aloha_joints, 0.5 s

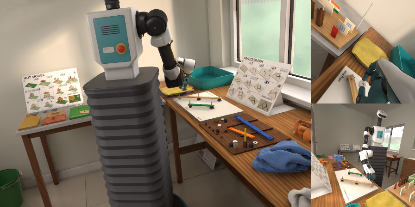R joints 19 8 80 26 -67 -32, 539 -235 79, 0 0 -100, 88 47 0, 6, tips 17 31 107, 18 61 109, 7 44 67, -10 41 60, -21 41 54. Torso joints 443. Base. Camera -1217 -371 634, 92 18 -34, 15 -98 -12
[0.336, 0.132, 1.397, 0.448, -1.166, -0.554, 0.07, 0.017, 0.031, 0.107, 0.018, 0.061, 0.109, 0.007, 0.044, 0.067, -0.010, 0.041, 0.060, -0.021, 0.041, 0.054, 0.443, 0.000, 0.000, 0.000]

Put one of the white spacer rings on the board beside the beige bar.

[0.335, 0.133, 1.398, 0.450, -1.165, -0.554, 0.03, 0.017, 0.033, 0.105, 0.018, 0.057, 0.106, 0.007, 0.044, 0.067, -0.010, 0.041, 0.060, -0.021, 0.041, 0.055, 0.443, 0.000, 0.000, 0.054]
